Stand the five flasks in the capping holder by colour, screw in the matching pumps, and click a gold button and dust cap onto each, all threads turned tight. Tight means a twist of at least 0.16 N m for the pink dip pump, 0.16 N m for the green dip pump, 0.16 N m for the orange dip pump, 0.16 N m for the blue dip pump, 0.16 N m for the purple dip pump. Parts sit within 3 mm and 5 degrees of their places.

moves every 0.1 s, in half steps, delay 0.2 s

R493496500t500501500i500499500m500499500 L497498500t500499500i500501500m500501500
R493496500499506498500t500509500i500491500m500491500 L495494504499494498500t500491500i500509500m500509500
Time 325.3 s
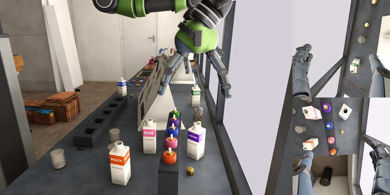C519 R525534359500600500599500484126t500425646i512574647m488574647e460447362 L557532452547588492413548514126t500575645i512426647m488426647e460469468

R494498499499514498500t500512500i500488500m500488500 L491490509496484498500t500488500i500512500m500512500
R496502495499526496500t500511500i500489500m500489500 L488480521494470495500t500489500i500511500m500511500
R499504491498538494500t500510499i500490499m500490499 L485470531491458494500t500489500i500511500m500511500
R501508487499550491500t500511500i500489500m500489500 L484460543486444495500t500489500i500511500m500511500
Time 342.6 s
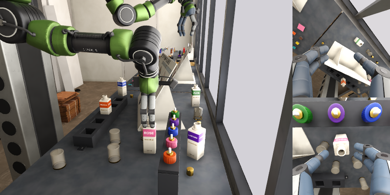C519 R499568391500600500488500401058t500462645i512537646m488536646e414494389 L554504529500600500548500413057t500538645i512464647m488464647e471481516

R497532500t500504500i500497500m500497500
Rt500505498i500497499m500497499
Rt500511496i500493498m500493498
Rt500517495i500487497m500487497
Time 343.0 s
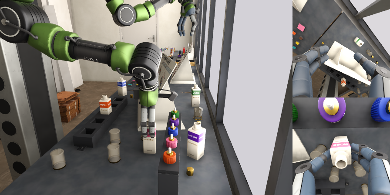C519 R499576391500600500488500401040t500472646i512528646m488528646e416493388 L554504529500600500548500413057t500538645i512464647m488464647e471481516

hold
Ri500487497m500486497
R496484501
R492458506499502498500i500487497
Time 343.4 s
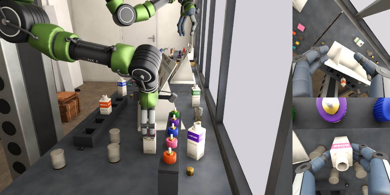C519 R499576391500600500488500401035t500475644i512527646m488527646e416493388 L554504529500600500548500413057t500538645i512464647m488464647e471481516

R482430526
R464408556499504498500
R448400589
R438406616500504497500
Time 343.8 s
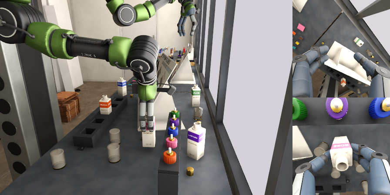C519 R497567394501600499487500401035t500475644i512526646m488526646e410494390 L554504529500600500548500413057t500538645i512464647m488464647e471481516

R435420636
R437438649
R440454657503502500500
R442468663504502502500
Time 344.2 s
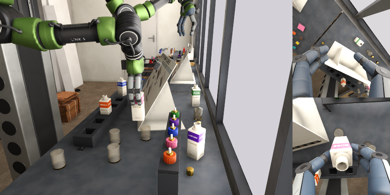C519 R487553416502600499486499401035t500475644i512526646m488526646e397494389 L554504529500600500548500413057t500538645i512464647m488464647e471481516

R445482666
R446492667
R447502669504502502500
R447510669
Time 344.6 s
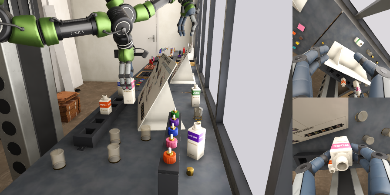C519 R478549443501600499485499401035t500474645i512526646m488526646e398494386 L554504529500600500548500413057t500538645i512464647m488464647e471481516

R446520667501502502500
R446528667501502502500
R445538660
R446548647500504500500
